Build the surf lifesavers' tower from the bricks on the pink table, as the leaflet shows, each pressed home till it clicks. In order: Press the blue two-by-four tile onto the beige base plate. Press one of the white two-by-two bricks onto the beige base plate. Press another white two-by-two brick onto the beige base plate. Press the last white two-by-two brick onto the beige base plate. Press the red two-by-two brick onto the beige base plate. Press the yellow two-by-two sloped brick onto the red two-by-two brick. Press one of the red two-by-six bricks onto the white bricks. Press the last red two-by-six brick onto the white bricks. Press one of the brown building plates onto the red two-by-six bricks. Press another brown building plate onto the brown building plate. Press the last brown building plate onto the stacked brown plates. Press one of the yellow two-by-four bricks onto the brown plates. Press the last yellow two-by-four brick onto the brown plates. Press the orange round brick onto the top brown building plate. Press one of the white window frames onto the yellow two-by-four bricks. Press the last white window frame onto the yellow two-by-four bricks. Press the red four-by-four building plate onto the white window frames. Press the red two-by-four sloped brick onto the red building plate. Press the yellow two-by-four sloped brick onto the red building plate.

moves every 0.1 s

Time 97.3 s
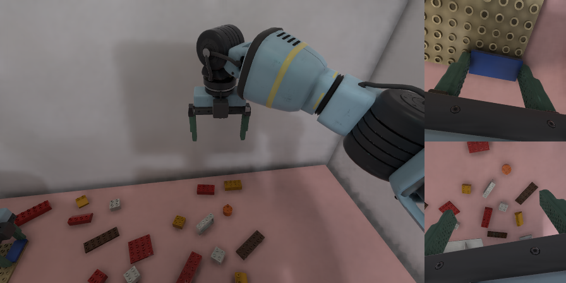C540 R503583353500600500600500504110e561543304 L360658315500600500485500599063e362557252

L499506501
L499507500
L499506499
L499504499
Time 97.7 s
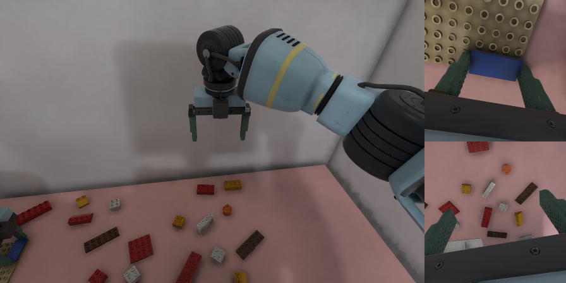C540 R503584353500600500600500504110e561544304 L359658315500600500485500599063e362558253

L499501499
L499500499
hold
L500500500
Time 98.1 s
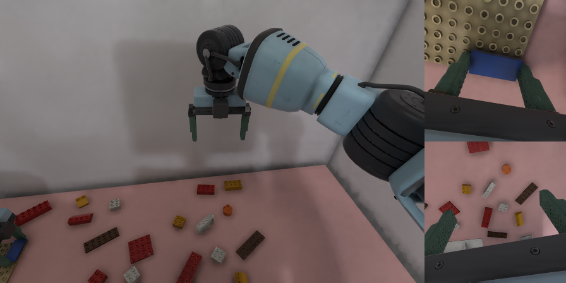C540 R503584353500600500600500504110e561543304 L359658315500600500485500599063e362558252

hold
L500500500500500500510
L500500500500500500509
hold
